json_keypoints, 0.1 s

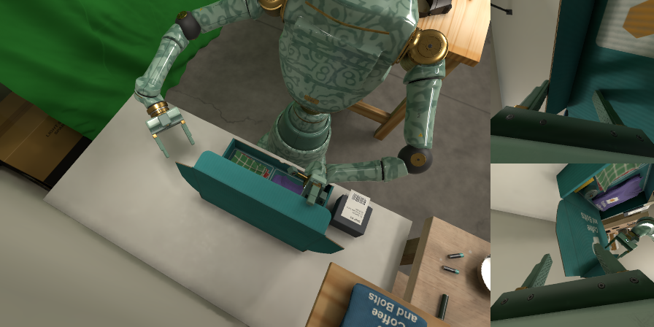R 591 -302 1033, 45 78 -43, -87 50 0, 81. L 610 141 1093, 85 0 53, 53 0 -85, 80. Base. Camera 856 68 1864, -35 -17 -92, -47 88 2
{"right": {"points": [536.9, -396.3, 1084.8, 634.6, -327.4, 1033.4, 547.2, -277.2, 1033.4]}, "left": {"points": [507.8, 140.2, 1029.4, 636.2, 140.8, 1050.2, 583.1, 140.5, 1135.4]}, "base": [0.0, 0.0, 0.000]}

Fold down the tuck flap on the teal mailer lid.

{"right": {"points": [536.9, -396.2, 1084.7, 634.6, -327.3, 1033.4, 547.2, -277.1, 1033.3]}, "left": {"points": [504.1, 140.8, 1032.1, 632.8, 141.4, 1050.4, 581.6, 141.4, 1136.5]}, "base": [0.0, 0.1, 0.000]}
